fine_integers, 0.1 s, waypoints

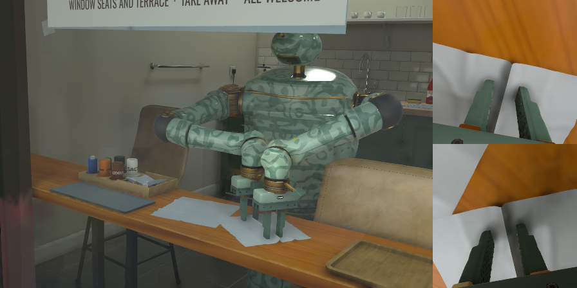R 427 -52 13, 0 0 -100, -71 71 0, 28. L 526 48 13, 0 0 -100, 70 -71 0, 27. Base. Camera 1668 348 474, -91 -38 -19, -39 92 4
42700,-5228,1304,12044,-28990,52,2802,52581,4765,1304,29020,11946,3,2735,0,0,0

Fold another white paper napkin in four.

42760,-5323,1129,12019,-29007,209,1379,52568,4819,982,28919,11997,-31,1428,1,-6,-2
